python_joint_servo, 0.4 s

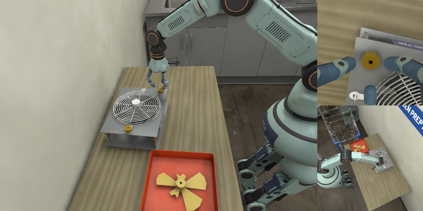R joints 19 43 76 3 55 -89, 564 -197 954, 0 0 -100, 37 93 1, 43, tips 0 -29 146, 25 15 147, -26 15 147. Torso joints 303. Base. Camera 449 660 1563, 11 -75 -65, -99 -9 -7
arm.servo_j([0.335, 0.751, 1.331, 0.048, 0.962, -1.553])
arm.gripper.move(0.043)
arm.move_thumb(0.000, -0.029, 0.146)
arm.move_index(0.025, 0.015, 0.147)
arm.move_middle(-0.026, 0.015, 0.147)
torso.move(0.303)
base.move(0.000, 0.000, 0.000)

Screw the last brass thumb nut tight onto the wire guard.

arm.servo_j([0.332, 0.792, 1.343, 0.049, 0.910, -1.552])
arm.gripper.move(0.044)
arm.move_thumb(0.000, -0.030, 0.147)
